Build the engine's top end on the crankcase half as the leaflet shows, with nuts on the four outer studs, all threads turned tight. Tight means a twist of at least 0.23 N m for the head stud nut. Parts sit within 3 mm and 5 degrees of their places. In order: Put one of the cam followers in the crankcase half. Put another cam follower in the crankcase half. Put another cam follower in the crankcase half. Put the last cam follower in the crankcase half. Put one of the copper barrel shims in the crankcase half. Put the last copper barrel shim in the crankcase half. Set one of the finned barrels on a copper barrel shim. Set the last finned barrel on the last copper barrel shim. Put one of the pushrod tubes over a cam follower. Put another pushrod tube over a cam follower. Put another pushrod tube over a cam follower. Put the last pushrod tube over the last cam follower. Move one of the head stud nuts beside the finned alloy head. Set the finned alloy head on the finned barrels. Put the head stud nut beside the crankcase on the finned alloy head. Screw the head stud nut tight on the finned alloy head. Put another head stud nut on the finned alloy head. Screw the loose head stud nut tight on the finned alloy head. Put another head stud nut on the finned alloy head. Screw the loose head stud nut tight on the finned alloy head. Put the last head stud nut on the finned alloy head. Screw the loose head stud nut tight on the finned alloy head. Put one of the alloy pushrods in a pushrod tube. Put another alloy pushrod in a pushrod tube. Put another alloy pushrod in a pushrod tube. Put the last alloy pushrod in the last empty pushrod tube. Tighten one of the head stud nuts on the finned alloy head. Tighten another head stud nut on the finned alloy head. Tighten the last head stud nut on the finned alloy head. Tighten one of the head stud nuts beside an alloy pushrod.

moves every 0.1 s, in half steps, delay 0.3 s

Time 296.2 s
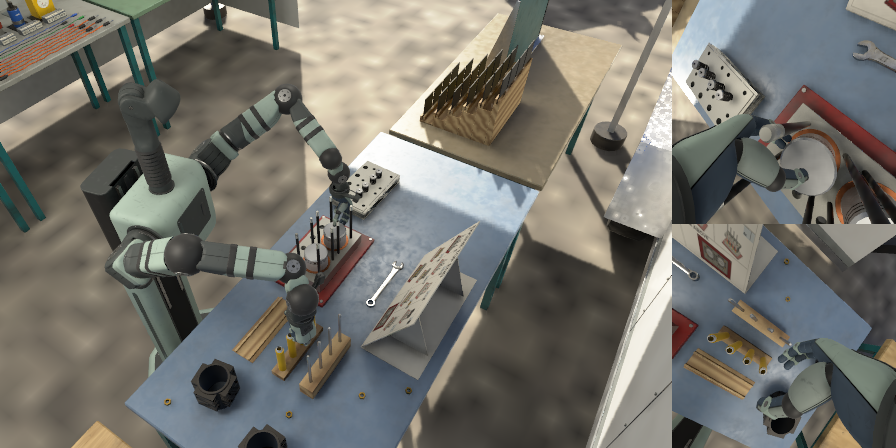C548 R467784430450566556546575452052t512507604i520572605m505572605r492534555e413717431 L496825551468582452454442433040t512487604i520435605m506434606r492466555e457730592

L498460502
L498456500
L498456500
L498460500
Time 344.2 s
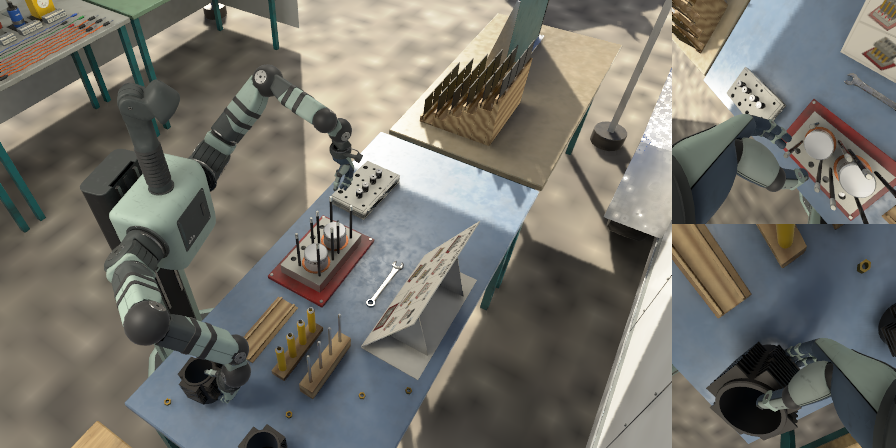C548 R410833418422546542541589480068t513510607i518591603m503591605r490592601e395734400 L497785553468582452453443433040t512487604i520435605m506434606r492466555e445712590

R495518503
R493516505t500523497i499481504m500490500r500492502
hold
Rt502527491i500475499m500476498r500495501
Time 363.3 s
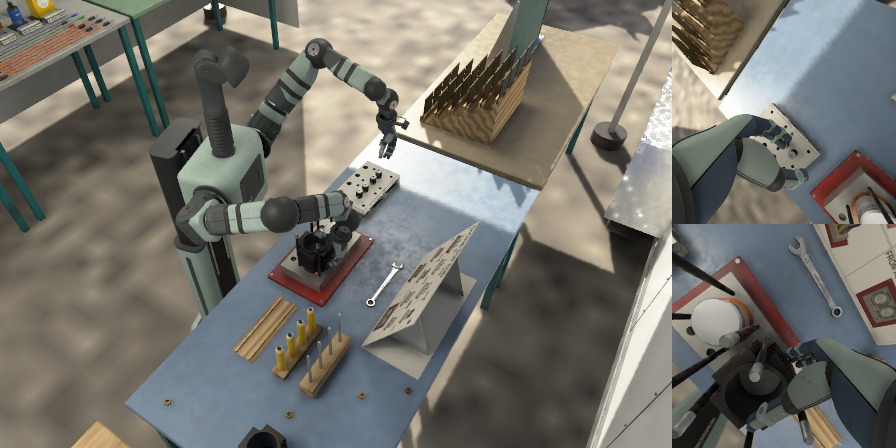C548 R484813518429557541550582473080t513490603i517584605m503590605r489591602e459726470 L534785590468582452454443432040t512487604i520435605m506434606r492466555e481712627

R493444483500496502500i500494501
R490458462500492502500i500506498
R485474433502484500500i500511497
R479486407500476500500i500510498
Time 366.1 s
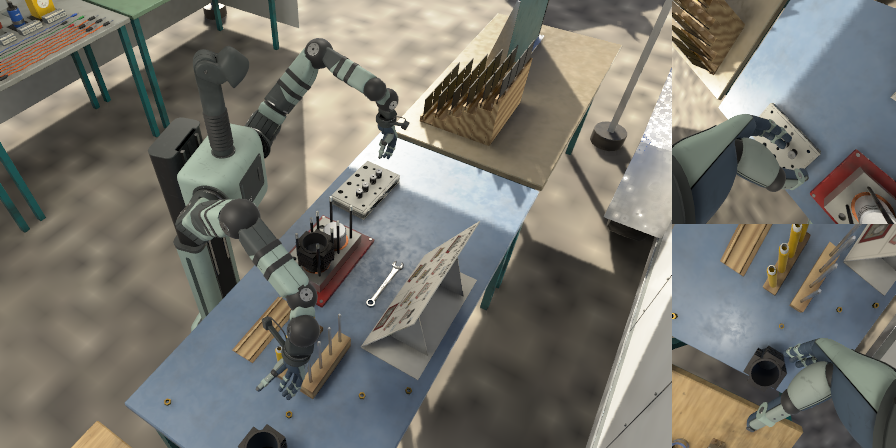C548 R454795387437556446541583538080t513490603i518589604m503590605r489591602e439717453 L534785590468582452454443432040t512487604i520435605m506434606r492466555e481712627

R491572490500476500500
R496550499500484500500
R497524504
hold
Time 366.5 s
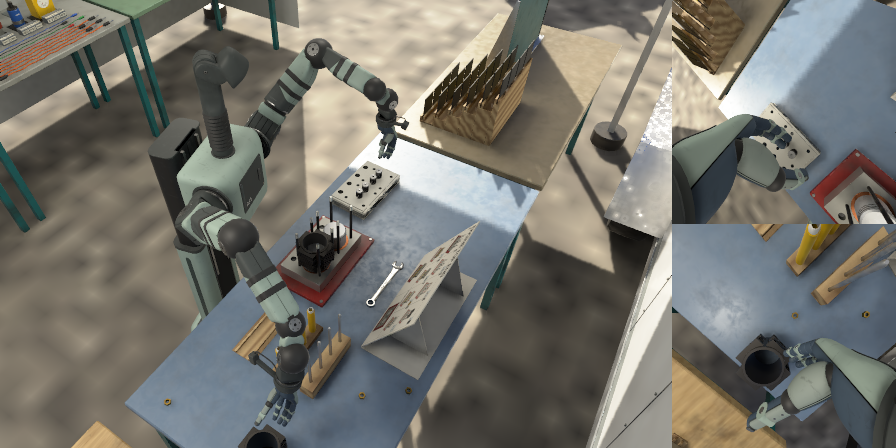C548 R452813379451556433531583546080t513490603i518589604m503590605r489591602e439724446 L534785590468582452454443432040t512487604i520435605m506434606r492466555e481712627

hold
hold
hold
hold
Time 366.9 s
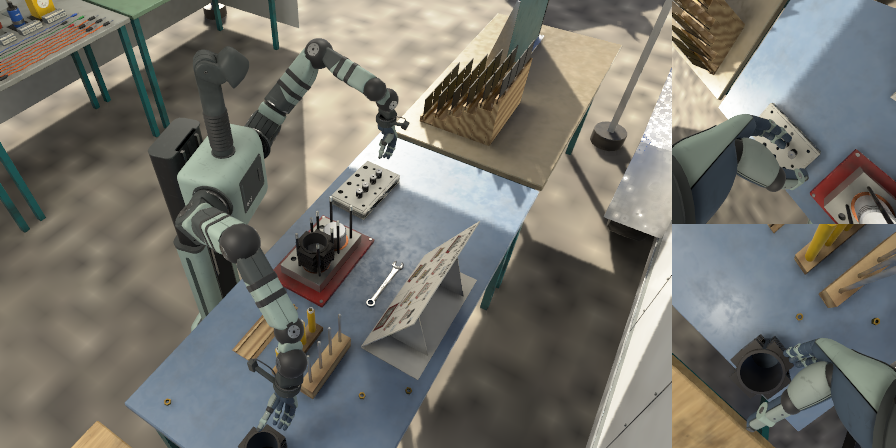C548 R452816379453556432530583547080t513490603i518589604m503590605r489591602e439725446 L534785590468582452454443432040t512487604i520435605m506434606r492466555e481712627

R500498502
R502498502
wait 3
R495518505
R492540509500502500500
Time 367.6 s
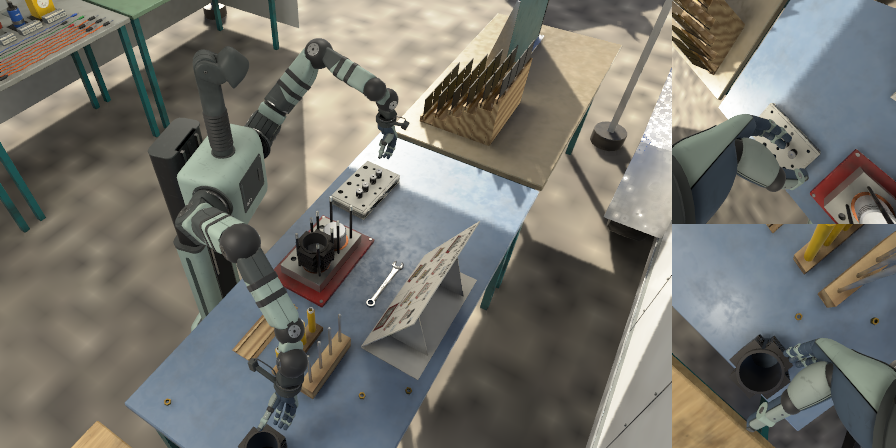C548 R452816379453556432530583547080t513490603i518589604m503590605r489591602e440725446 L534785590468582452454443432040t512487604i520435605m506434606r492466555e481712627

R495552507
R497558504502500498500
R500560502
R500558502
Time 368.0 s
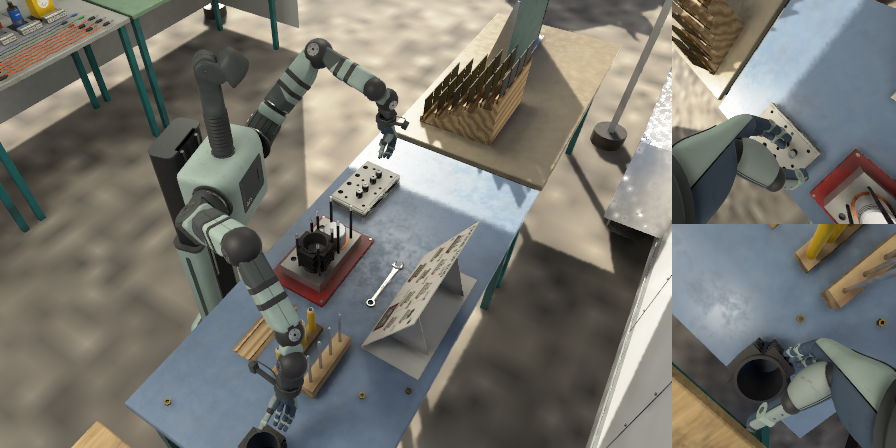C548 R451823380452555432530583546080t513490603i518589604m503590605r489591602e441729444 L534785590468582452454443432040t512487604i520435605m506434606r492466555e481712627

R498552502
R500540502
R500520502
R498506502
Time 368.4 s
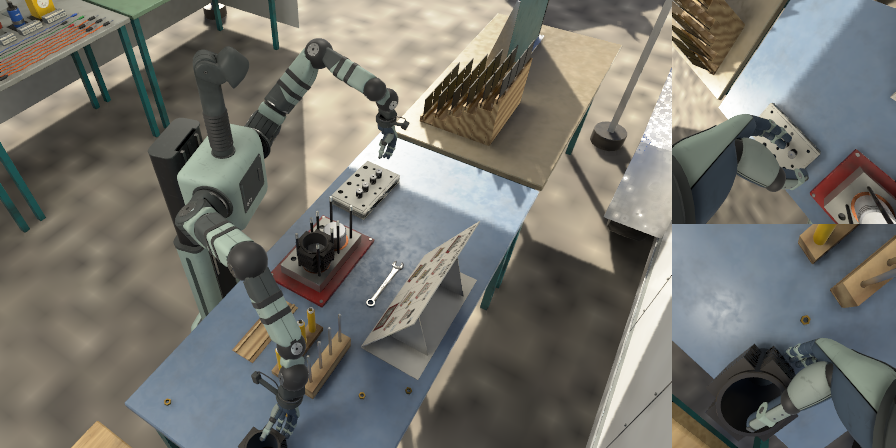C548 R451836380452556433531583547080t513490603i518589604m503590605r489591602e443738441 L534785590468582452454443432040t512487604i520435605m506434606r492466555e481712627

hold
hold
R492500497
R487502492
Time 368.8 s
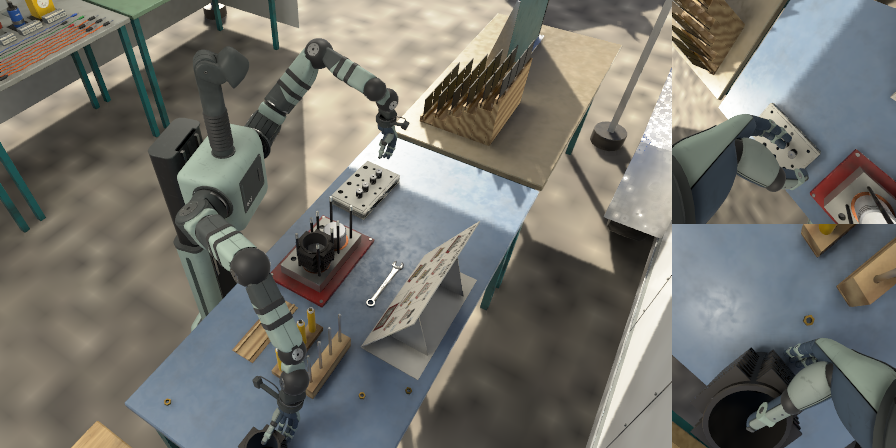C548 R451839380452556433531583547080t513490603i518589604m503590605r489591602e444741441 L534785590468582452454443432040t512487604i520435605m506434606r492466555e481712627

R486504489
R488502488
R491496492
R495492495
R496494497498500502500
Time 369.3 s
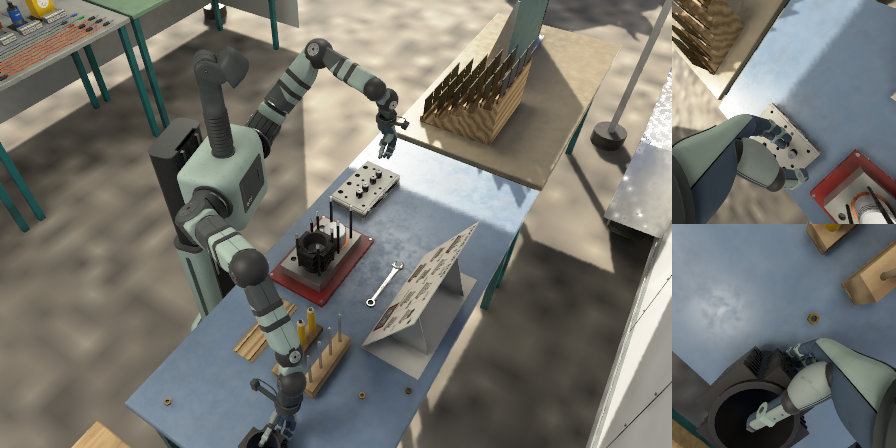C548 R449840379452557433531582547080t513490603i518589604m503590605r489591602e443742439 L534785590468582452454443432040t512487604i520435605m506434606r492466555e481712627

R496496499r500499500e498504498
R496496499i499495502
Rt500501500i500496501m500497500r500497500
Rt500505501m500494500r500499500
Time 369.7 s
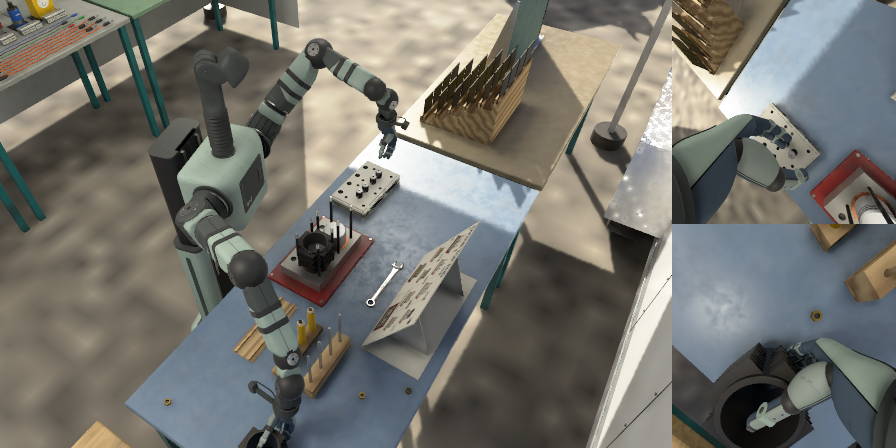C548 R449840378452556432530583547080t513490603i518592603m503590605r489591602e442742439 L534785590468582452454443432040t512487604i520435605m506434606r492466555e481712627

Rt500508501i500497501m500491500
Rt500510501m500500501
Rt500510500
Rt500511500
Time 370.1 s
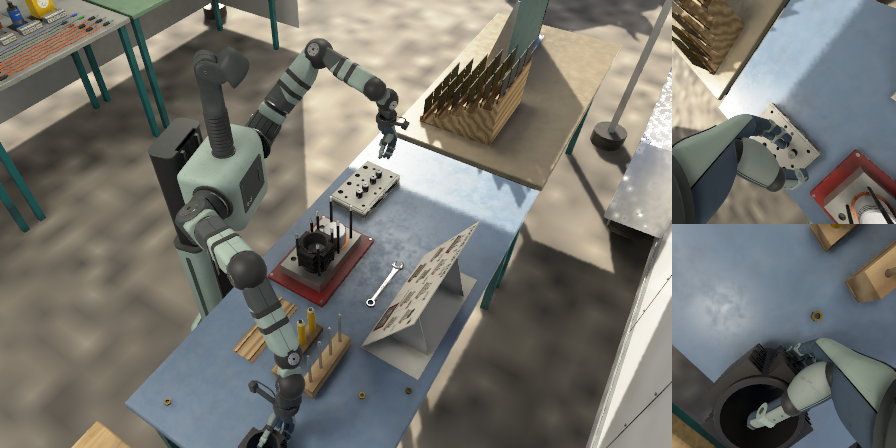C548 R449840378452556433530583547080t513494604i518591603m503587605r489590602e442742439 L534785590468582452454443432040t512487604i520435605m506434606r492466555e481712627

Rt499511500
Rt499511500m501500500
Rt500512500
Rt500512500
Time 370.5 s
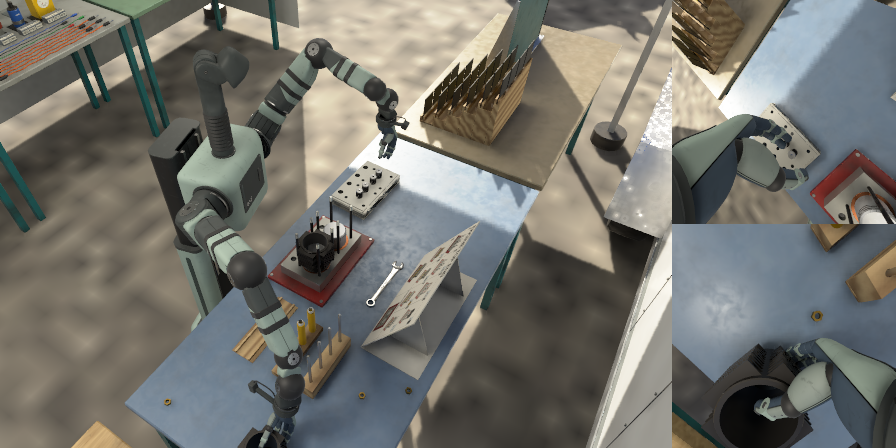C548 R449840378452556432530583547070t513507605i518591603m503589606r489590602e442742439 L534785590468582452454443432040t512487604i520435605m506434606r492466555e481712627

Rt500507500
Rt500507499i500494502m500499500r500497501
Rt502517495i499486504m500494500r500495501
Rt503527490i499479505m500490501r501493502
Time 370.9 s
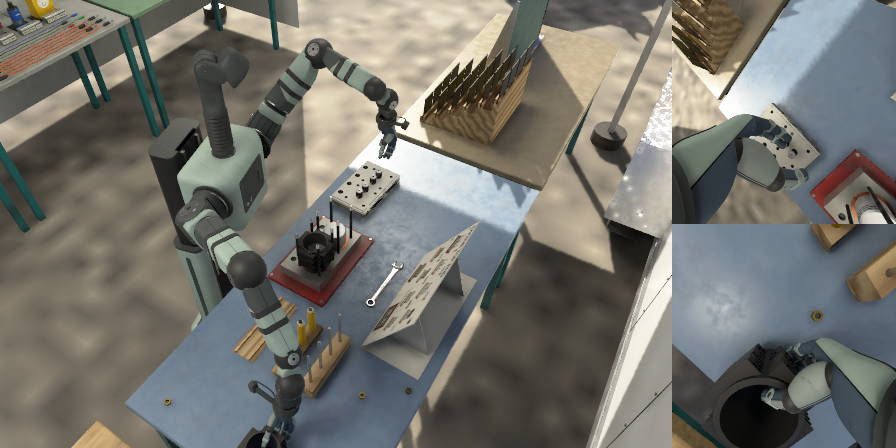C548 R449840378452556432530583547059t512519605i518592603m504589605r489590601e442742439 L534785590468582452454443432040t512487604i520435605m506434606r492466555e481712627

Rt503528489i499477505m500489501r501493502
Rt502523492i499477505m500489501r500492502
Rt501519494
Rt501518495r500493502
hold
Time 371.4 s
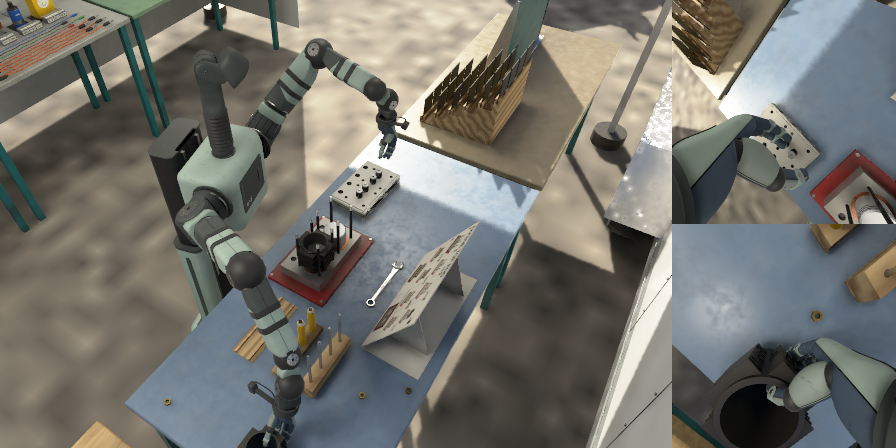C548 R449840378453557433531582548048t514528601i518591604m504587605r490589602e441742438 L534785590468582452454443432040t512487604i520435605m506434606r492466555e481712627

hold
R498488500
R498480500
R498474500i500478505r501494501
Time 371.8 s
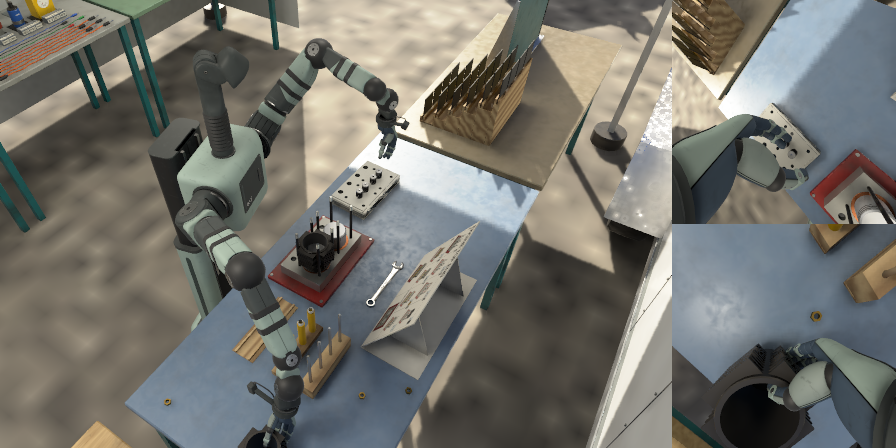C548 R449840378453558434531581549049t513528602i518591604m504587606r489589602e441742438 L534785590468582452454443432040t512487604i520435605m506434606r492466555e481712627

R501466504t502520492i499479505m500490501r501495501
R501464508
R502458511
R503468509494500501500t502515494m500487500
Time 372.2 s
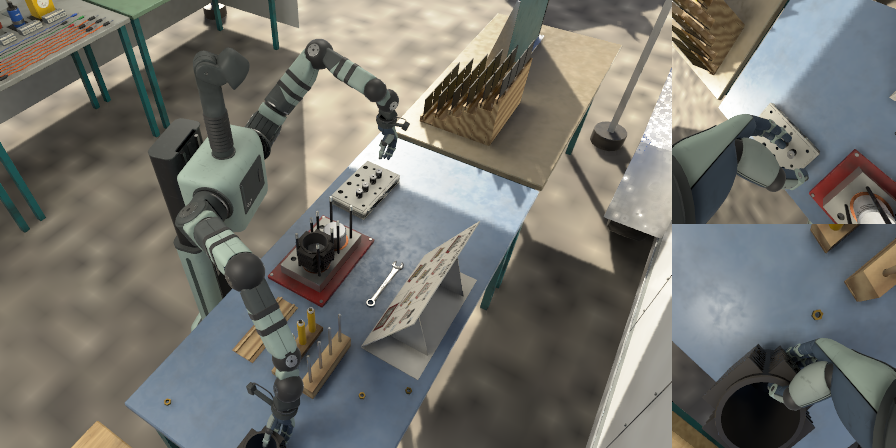C548 R448838376452558434531582549047t513530601i518591603m504589606r489590602e440739439 L534785589468582453454443432040t512487604i520435605m506434606r492466555e481712627

Rm500488500
hold
R499490504
hold
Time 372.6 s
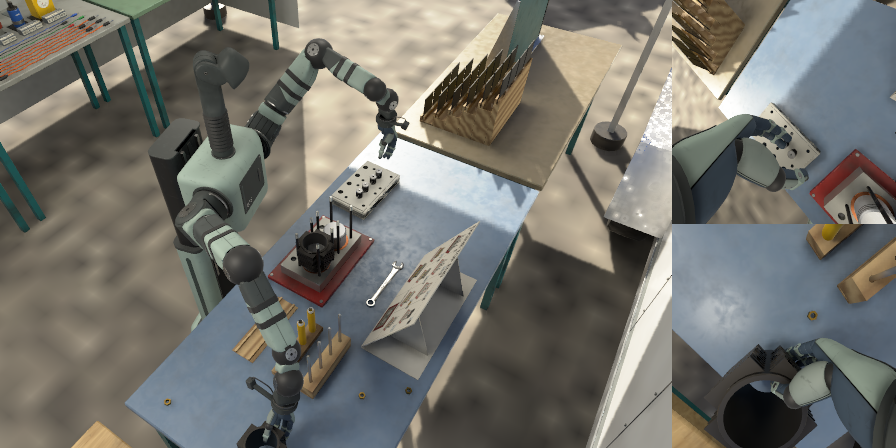C548 R449833377452557433531582548044t514535600i518592603m503590605r489592602e440736440 L534785590468582452454443432040t512487604i520435605m506434606r492466555e481712627

hold
R499486508
R500484510
hold
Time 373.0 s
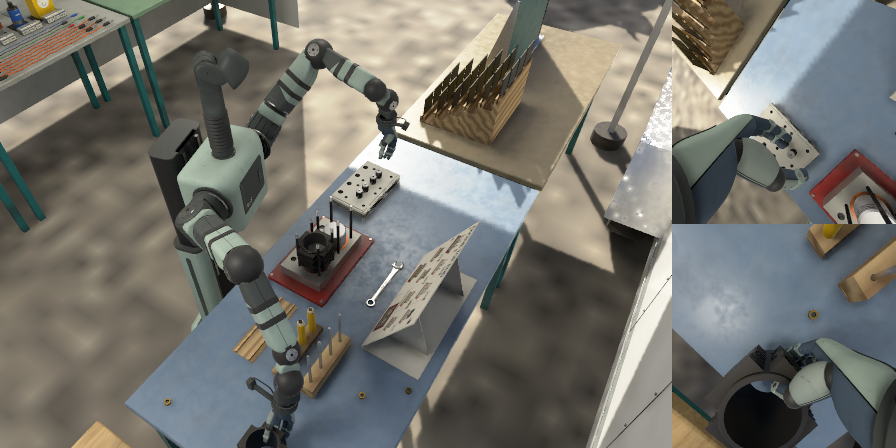C548 R449834377452557433531582548044t514535600i518592603m503591605r489592601e440736440 L534785589468582452454443432040t512487604i520435605m506434606r492466555e481712627

R499488506496500501500
R499488506
R499488506
R499482506
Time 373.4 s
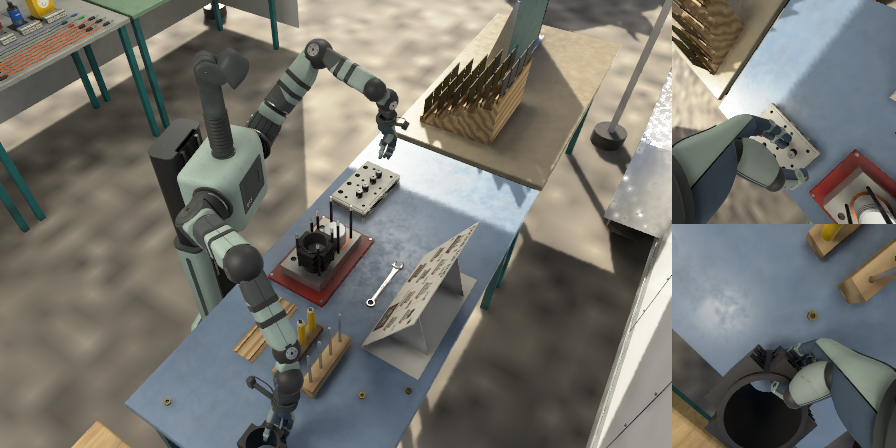C548 R449833378452557433531582548044t514535600i518592603m503591605r489592601e440736440 L534785589468582452454443432040t512487604i520435605m506434606r492466555e481712627

R501458506496506501500
R503430509496512501500
R506406515496518499500
R508392524496522499500
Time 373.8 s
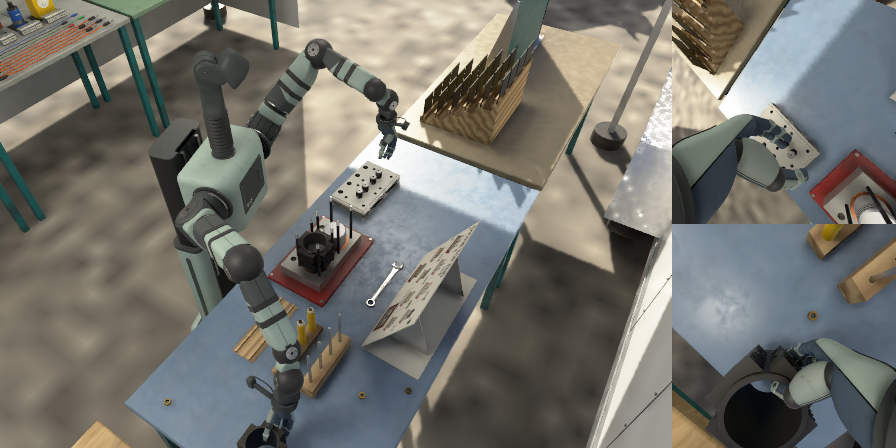C548 R449832377452556433531583547044t514535600i518592603m503591605r489592601e440734441 L534785589468582452454443432040t512487604i520435605m506434606r492466555e481712627

R512388535496526501500
R518396548498526502500
R524406563498528500500
R524418575496528499500
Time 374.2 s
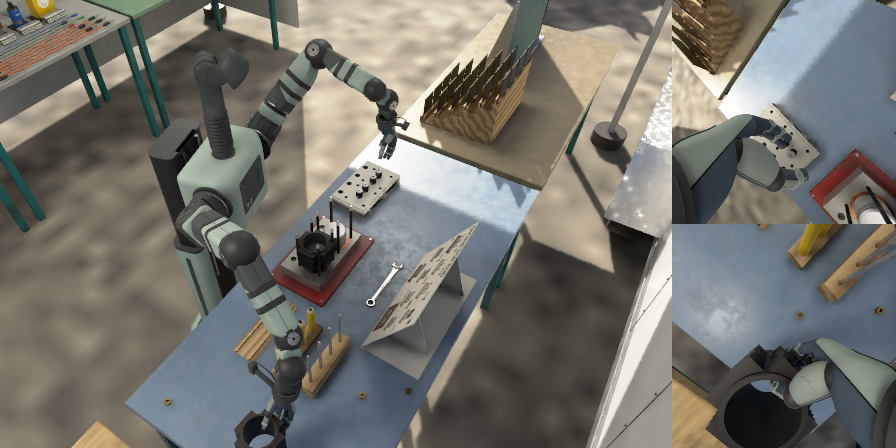C548 R450813380443556440538583542044t514535600i518592603m503591605r489592601e439723447 L534785589468582452454443432040t512487604i520435605m506434606r492466555e481712627

R526432587498526502500
R527446594498526502500e505476533
R530458600498524500500e503480529
R530470602498522500500e506478536
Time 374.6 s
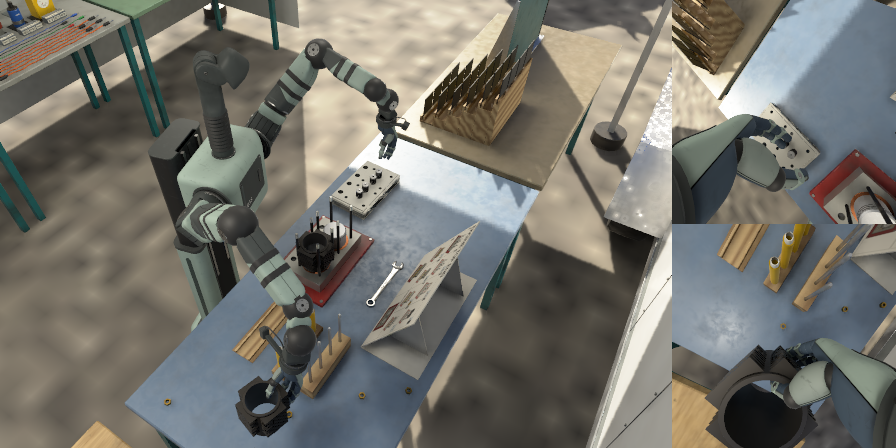C548 R455796394432557454546582534044t514535600i518592603m503591605r489592601e439713456 L534785589468582452454443432040t512487604i520435605m506434606r492466555e481712627

R530474602498522502500e510480538
R529474604500522502500e511484534
R529474604500522502500e509488534
R529474604500522502500e509490532
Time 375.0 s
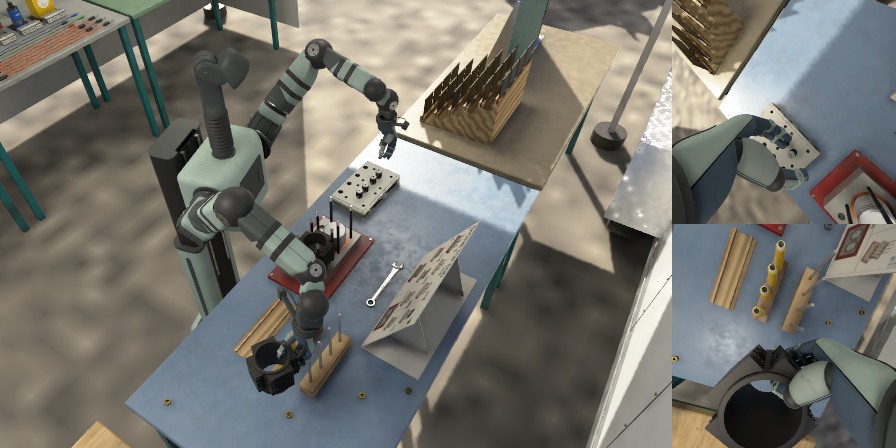C548 R461789415426557466552582525044t514535600i517592603m503591605r489592601e437707463 L534785589468582452454443432040t512487604i520435605m506434606r492466555e481712627

R529474604500522500500e509490532
R529476604500522500500e509492530
R528476602500522502500e513496529
R528474602500522502500e516498527
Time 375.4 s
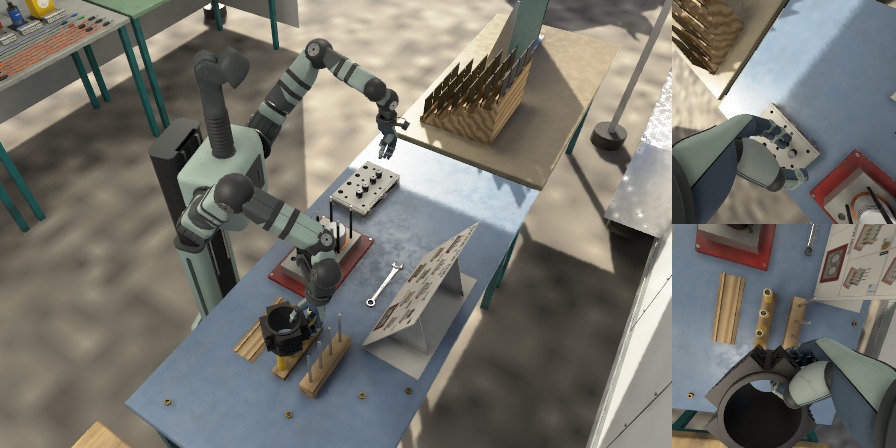C548 R468785438421558479556581517044t514535600i517592603m503591605r489592601e436704468 L534785590468582452454443432040t512487604i520435605m506434606r492466555e481712627

R528476602500522502500e516500527
R526476602500522502500e518502527
R526476602500522502500e520504528
R528474602500522502500e521506530
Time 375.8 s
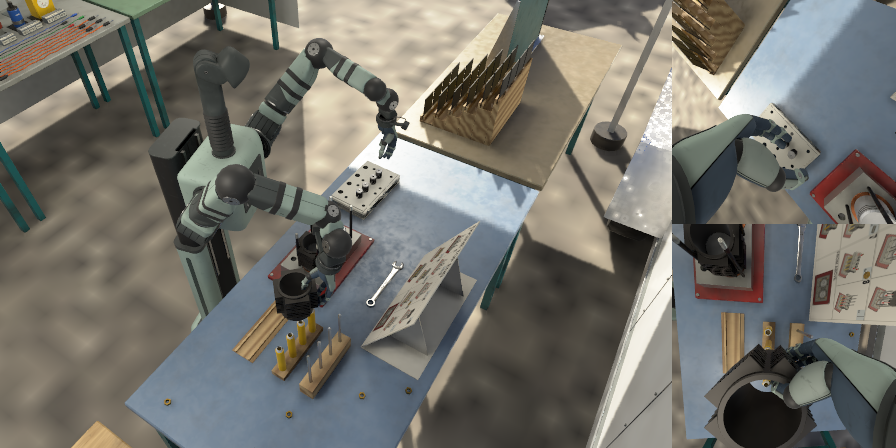C548 R474781460419559492558581507044t514535600i517592603m503591605r489592601e438703472 L534785590468582452454443432040t512487604i520435605m506434606r492466555e481712627

R526474600500522502500e523508532
R526476600502522502500e525510533
R526476600502520502500e527512535
R526476598500520502500e528512539
